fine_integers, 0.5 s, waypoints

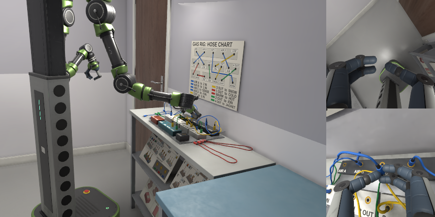R 512 -546 929, 77 1 -64, -19 -95 -23, 0, tips 0 -8 128, 12 12 132, -12 3 128. L 358 340 1058, 11 33 -94, 48 -84 -24, 16, tips 0 17 130, 12 -16 131, -12 -16 130. Base. Camera -692 -1406 1334, 71 66 -24, 69 -72 3
51187,-54606,92882,-27020,4054,-12591,0,0,-790,12841,1151,1197,13239,-1152,260,12834,35803,33989,105827,-27441,-6866,-2666,1607,0,1712,12977,1151,-1601,13067,-1152,-1608,13049,0,0,0

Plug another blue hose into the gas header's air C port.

54424,-54532,91335,-26258,3704,-14248,40,0,-390,12602,1151,369,12821,-1151,238,12826,35827,33965,105825,-27448,-6868,-2660,1614,0,1760,12995,1151,-1551,13108,-1152,-1534,13088,11,19,1
